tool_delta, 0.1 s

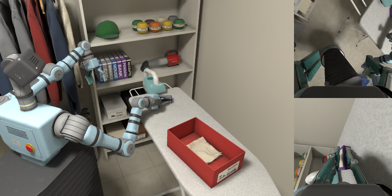R 94 703 1145, 68 32 66, -5 92 -40, 18. L -318 618 1230, 28 94 -21, 80 -35 -48, 120. Camera 1624, -1 52 86, 100 3 0

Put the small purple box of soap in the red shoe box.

R502483498489487493500 L500500500
